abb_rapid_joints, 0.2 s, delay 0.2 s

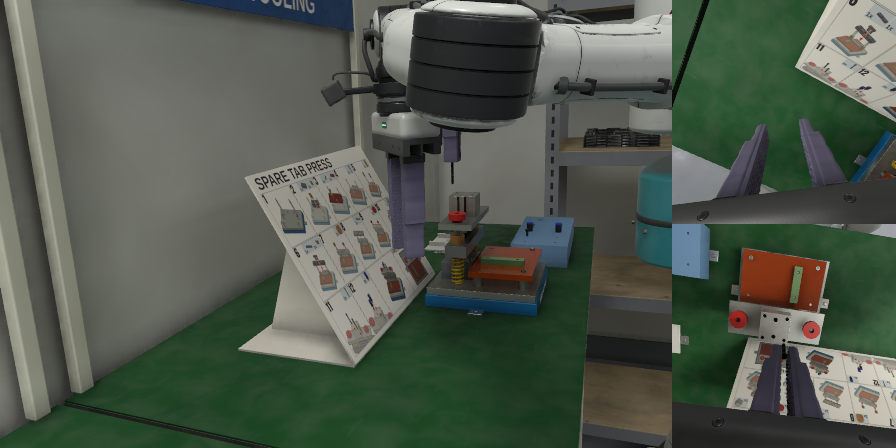R joints 102 12 -81 85 -79 102 -118, 445 -9 254, 0 0 -100, -22 98 0, 7. L joints 91 71 -80 124 97 -99 -78, 360 300 178, 0 0 -100, 75 -67 0, 39. Torso joints 335. Base. Camera -11 934 370, 59 -78 -22, -80 -60 -6
T_ROB_R: MoveAbsJ [102.0,12.2,-81.3,85.2,-79.2,101.9,-117.6], vmax, fine, tool0;
T_ROB_R: g_MoveTo 7.1;
T_ROB_L: MoveAbsJ [91.5,70.9,-79.9,124.2,97.0,-99.2,-77.8], vmax, fine, tool0;
T_ROB_L: g_MoveTo 38.8;
Set_torso [334.8];
Set_base [0.0,0.0,0.0];

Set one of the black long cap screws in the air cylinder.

T_ROB_R: MoveAbsJ [100.7,12.6,-82.1,86.4,-80.2,100.6,-117.1], vmax, fine, tool0;
T_ROB_R: g_MoveTo 0.3;
Set_base [0.0,-0.1,0.0];
